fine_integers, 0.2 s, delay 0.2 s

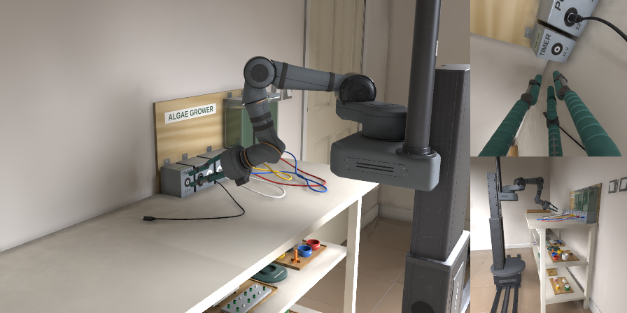R 660 93 947, 89 14 -43, -7 -89 -45, 29. Base. Camera -342 1322 1414, 55 -80 -24, -83 -56 -1
66039,9258,94741,-23518,4324,-14199,2943,0,0,0

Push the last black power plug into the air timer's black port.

63721,20297,93092,-23214,1919,-13300,2943,1,-10,2
